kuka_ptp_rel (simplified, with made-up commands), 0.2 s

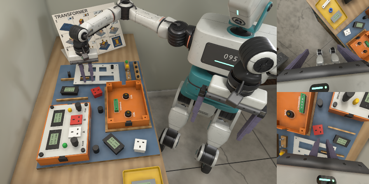R joints 69 104 -71 96 -85 88 -48, 295 -603 99, 0 1 -100, 66 -75 -1, 27. L joints 119 13 -92 80 -62 99 -111, 440 22 293, 0 0 -100, 0 -100 0, 128. Torso joints 318. Base. Camera 846 -59 771, -63 -29 -72, -45 89 4

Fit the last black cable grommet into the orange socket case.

R: PTP_REL {A1 -0.94, A2 -0.53, A3 0.38, A4 -9.81, A5 0.52, A6 -0.05, A7 -10.02}
L: PTP_REL {A1 0.02, A2 0.03, A3 0.01, A4 0.06, A5 0.01, A6 0.00, A7 0.03}
